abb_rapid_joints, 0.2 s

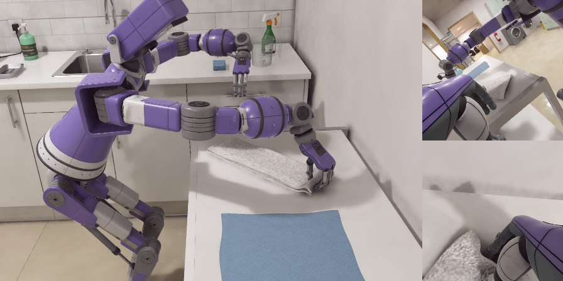R joints 126 38 -101 62 72 -70 73, 690 -305 18, -7 17 -98, 72 -67 -17, 17, tips 15 25 125, 21 58 126, 4 57 126, -13 58 122. L joints 129 63 -94 86 -37 80 102, 489 221 113, -4 -25 -97, 13 96 -25, 45, tips 15 -17 124, 21 -77 125, 4 -77 125, -12 -77 122. Torso joints 339. Camera 376 -1399 712, 0 89 -45, 100 -2 -3
T_ROB_R: MoveAbsJ [126.2,38.2,-101.0,61.6,72.1,-70.4,73.1], vmax, fine, tool0;
T_ROB_R: g_MoveTo 17.2;
T_ROB_R: Set_thumb [14.6,25.4,125.1];
T_ROB_R: Set_index [21.3,57.6,126.0];
T_ROB_R: Set_middle [3.8,57.5,125.9];
T_ROB_R: Set_ring [-12.8,57.7,121.9];
T_ROB_L: MoveAbsJ [129.2,62.5,-93.6,86.1,-36.7,79.5,102.0], vmax, fine, tool0;
T_ROB_L: g_MoveTo 45.4;
T_ROB_L: Set_thumb [15.0,-16.5,124.3];
T_ROB_L: Set_index [21.0,-77.0,125.2];
T_ROB_L: Set_middle [3.8,-76.8,125.4];
T_ROB_L: Set_ring [-12.4,-77.5,121.7];
Set_torso [338.9];

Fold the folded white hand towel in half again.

T_ROB_R: MoveAbsJ [125.9,38.1,-101.0,61.3,72.3,-70.3,72.8], vmax, fine, tool0;
T_ROB_R: g_MoveTo 0.4;
T_ROB_R: Set_thumb [14.6,26.4,125.0];
T_ROB_R: Set_index [21.4,50.6,125.0];
T_ROB_R: Set_middle [3.8,51.4,124.9];
T_ROB_R: Set_ring [-12.8,51.7,121.9];
T_ROB_L: MoveAbsJ [129.2,62.5,-93.6,86.1,-36.7,79.6,102.0], vmax, fine, tool0;
T_ROB_L: g_MoveTo 45.3;
T_ROB_L: Set_thumb [14.9,-16.6,124.3];
T_ROB_L: Set_index [21.2,-77.6,124.7];
T_ROB_L: Set_middle [3.8,-76.7,125.5];
T_ROB_L: Set_ring [-12.4,-76.7,121.6];
